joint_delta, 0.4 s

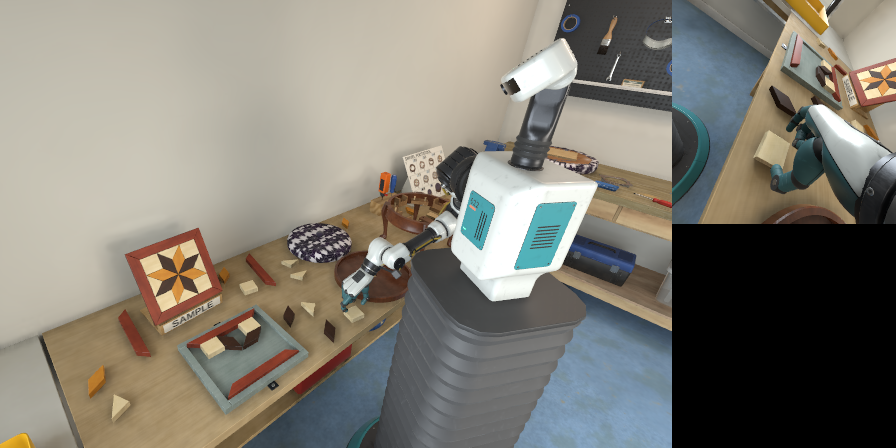R joints -45 32 120 27 -35 -7, 209 -303 39, 0 0 -100, 94 35 0, 38, tips 14 10 114, 15 83 115, 6 43 74, -10 40 66, -22 39 60. Torso joints 448. Base. Camera 561 581 884, -25 -84 -48, -97 25 7

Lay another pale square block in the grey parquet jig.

R520475470522502452500t501500500i500500500m500500500r500500500l500500500 B500500500
